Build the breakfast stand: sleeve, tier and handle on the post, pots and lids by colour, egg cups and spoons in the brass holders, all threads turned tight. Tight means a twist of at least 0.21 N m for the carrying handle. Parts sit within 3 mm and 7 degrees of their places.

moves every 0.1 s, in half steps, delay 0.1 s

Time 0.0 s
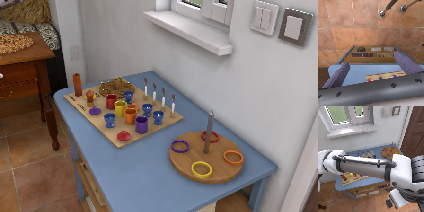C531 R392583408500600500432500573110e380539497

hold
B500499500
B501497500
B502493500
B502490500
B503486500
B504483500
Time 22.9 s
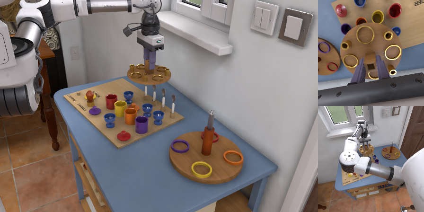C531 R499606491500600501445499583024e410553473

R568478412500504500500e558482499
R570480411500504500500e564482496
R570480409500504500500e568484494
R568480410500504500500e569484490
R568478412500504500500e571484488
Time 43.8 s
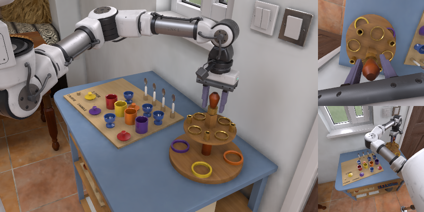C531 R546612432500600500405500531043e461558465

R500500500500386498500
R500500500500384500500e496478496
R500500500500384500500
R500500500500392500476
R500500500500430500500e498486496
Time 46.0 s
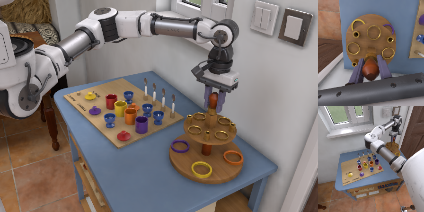C531 R546612432501600500439500579030e461561465

R500500500500614500500
R500500500500614500500e500512502
R500500500500616502500
R500500500500616502500e504512500
R500500500500614500500
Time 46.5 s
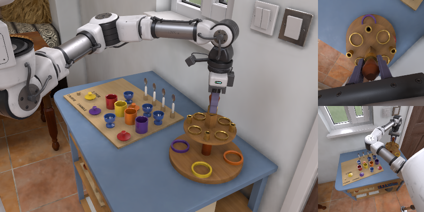C531 R546612432500600500536500593030e462565466

R500500500500614500500e504510500
R500500500500616500500
R500500500500616500500e504510500
R500500500500614500500
R500500500500614500500e502506500
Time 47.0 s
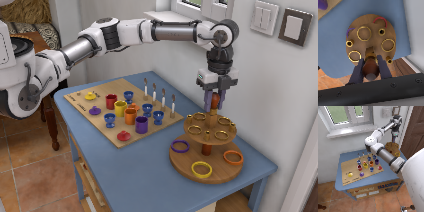C531 R546612432500600500598500518030e462568466

R500500500500616500500
R500500500500616500500e500502500
R500500500500614500500
R500500500500614500500
R500500500500616500500e502506500
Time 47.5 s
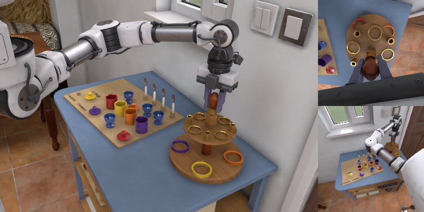C531 R546612432500600500567500425030e463570466

R500500500500616500500
R500500500500614500500e500502500
R500500500500608500512
R500500500500572500500
R500500500500530500500
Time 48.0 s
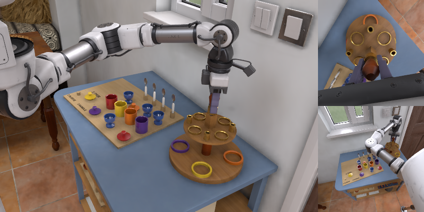C531 R546612432500600500481500402030e463572466

hold
hold
hold
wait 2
R500500500502454500500e498490500
R500500500502408500500
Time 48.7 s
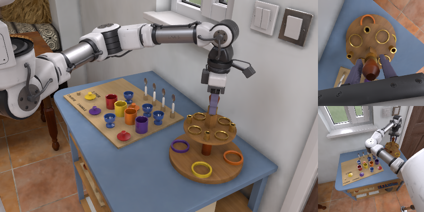C531 R546613432500600500481500402042e463571466

R500500500500388500500
R500500500498386500500e498492500
R500500500500386500500
R500500500500386500500
R500500500500386500500e498492500
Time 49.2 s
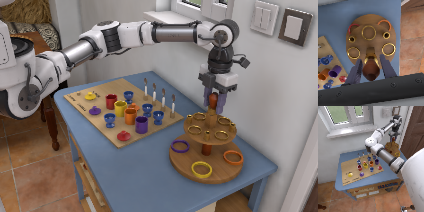C531 R546612432500600500572500431042e463570466

R500500500500384500500
R500498500502384500500e496486500
R500500500500386500500
R500500500500386500500e496488500
R500502500500386500500
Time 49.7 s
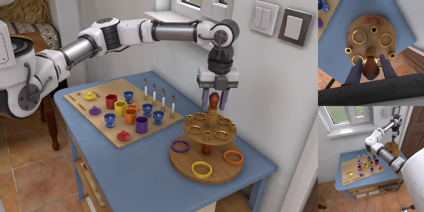C531 R546612432500600500596500526042e462567466

R500500500500386500500e496488500
R500500500500386500500
R500498502500384500500e500486498
R500500500500384500500
R500500500500386500500e494486501
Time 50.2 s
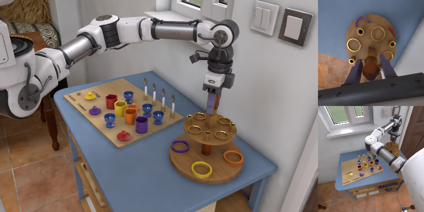C531 R546612432500600500527500596042e462564465

R500500500500386500500
R500500500500386500500e498484498
R500500500500386500500
R498500500500386500500e496482498
R500500500500384500500
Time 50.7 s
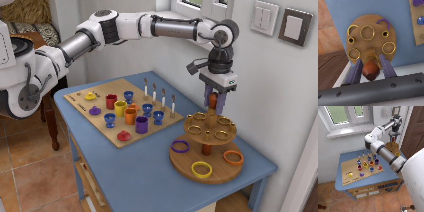C531 R546612432500600500432500574042e461561465

R500500500500384500500e500480496
R500500500500386500500
R500500500500386500500e496478496
R500500500500386500500
R500500500500386500500
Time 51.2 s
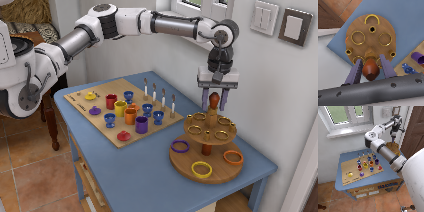C531 R546613432500600500402500480042e461556464

R500500500500392498477e498480496
R500500500500428500500
R500498500500468500500
R500500500
hold
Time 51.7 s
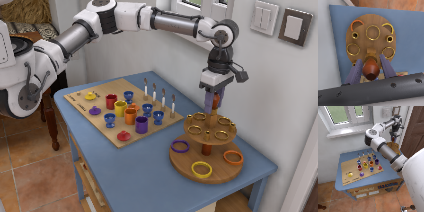C531 R546612432500600500433500426038e460553464

hold
hold
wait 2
R500500500500546500500
R500500500500592500500e500516504
R500500500500614500500
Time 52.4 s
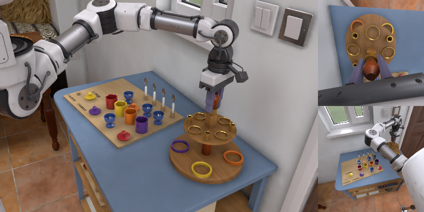C531 R546612432500600500419500441031e461555464

R500500500500614500500e502518504
R500500500500614500500
R500500500500614500500e502520504
R500500500500616500500
R500500500500616500500e502514502
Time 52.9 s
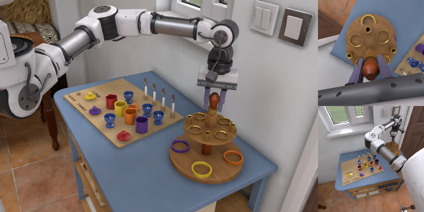C531 R546612432500600500408500538031e461560465

R500500500500616500500
R500500500500614500500e502514502
R500500500500614500500
R500500500500614500500e504508500
R500500500500616500500
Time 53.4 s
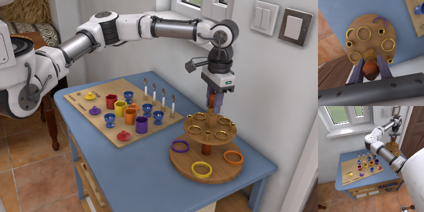C531 R546613432501600500485500599031e462564466

R500500500500616500500e504510500
R500500500500616502500
R500500500500614502500e502510500
R500500500500614500500
R500500500500614500500e502506500
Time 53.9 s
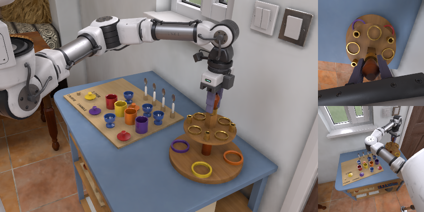C531 R546613432500600500577500564031e462567466

R500500500500616500500
R500500500500616500500e502504500
R500500500500616500500
R500500500500614500500
R500500500500614502500e502510500
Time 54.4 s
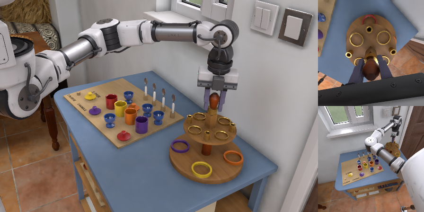C531 R546613432500600500597500477031e462569466

R500500500500616502500
R500500500500616502500e500504500
R500500500500614502500
R500500500500614500500e500502500
R500500500500608500512
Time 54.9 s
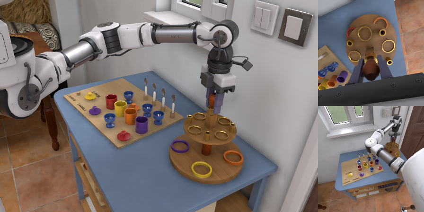C531 R546613432500600500521500402031e463571466

R500500500500572500500
R500500500500530500500
hold
hold
hold
